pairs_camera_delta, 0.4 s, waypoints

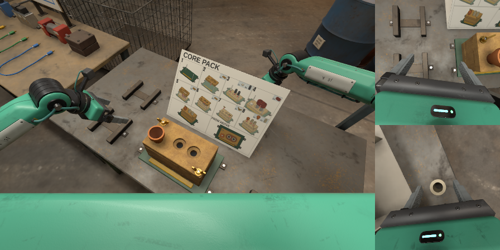R 320 -171 802, -28 26 93, 73 -58 38, 74. L -263 -51 624, 40 10 91, 72 59 -38, 110. Base. Head 0 57. Camera 671, 0 -54 -84

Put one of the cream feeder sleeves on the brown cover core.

R: position x=-1 y=+7 z=+10 grip=-4 | L: position x=+0 y=+0 z=+0 | base forward=+0 left=+0 turn_left=+0.0 | head pan=+0.0 tilt=-0.1
